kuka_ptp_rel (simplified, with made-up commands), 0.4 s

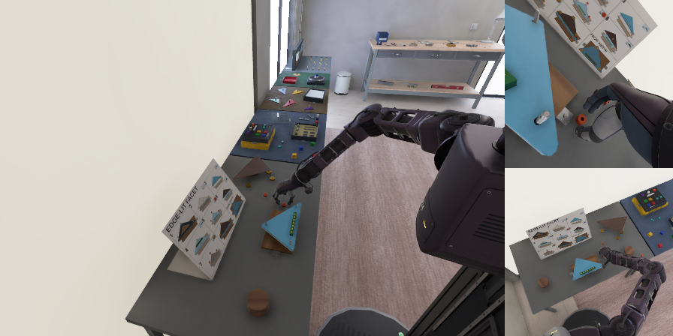R joints 66 53 -112 85 29 -19 65, 508 -243 766, 0 0 -100, 96 26 0, 31, tips 13 18 104, 20 61 105, 5 61 105, -8 34 55, -18 33 50. Torso joints 700. Base. Camera 276 492 1501, 37 -72 -59, -90 -43 -3

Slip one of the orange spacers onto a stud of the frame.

PTP_REL {A1 -1.38, A2 -0.77, A3 0.68, A4 -1.66, A5 -0.76, A6 0.78, A7 0.34}
GRIP(30.9)
